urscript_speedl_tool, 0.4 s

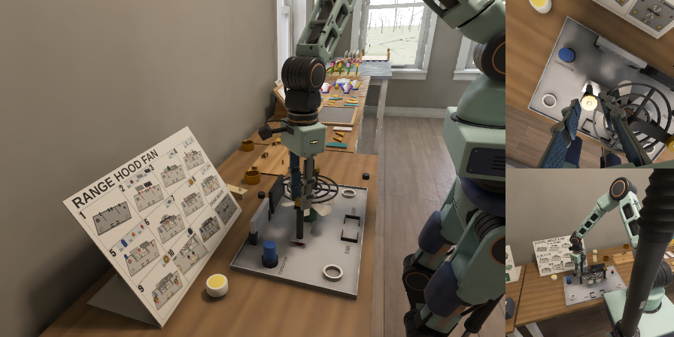R 94 387 640, -1 100 0, -38 0 92, 37. Base. Camera 535, -2 44 90, 100 5 0

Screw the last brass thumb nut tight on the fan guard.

speedl(in_tool([0.001, -0.001, 0.000, 0.00, 0.00, 0.01]), a=5)
rq_move(223)
set_base([0.000, 0.000, 0.000])
